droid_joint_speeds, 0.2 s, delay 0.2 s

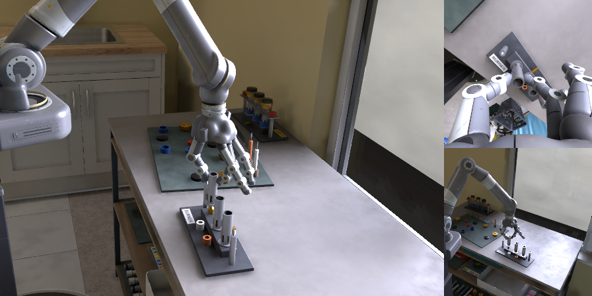R joints 8 39 -45 112 28 49 -28, 422 -364 149, 3 -4 -100, 48 -88 5, 19, tips 0 -23 175, 30 95 176, 0 19 177, -30 106 172. Torso joints 816. Base. Camera -284 -1272 759, 57 71 -42, 80 -60 6

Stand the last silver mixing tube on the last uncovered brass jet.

[0.04, 0.01, 0.03, 0.02, 0.03, -0.04, -0.04, 0.97, 0.000, 0.000, 0.000, 0.000, 0.000, 0.000, 0.000, 0.000, 0.000, 0.000, 0.000, 0.000, 0.000, 0.000, 0.000, 0.00]
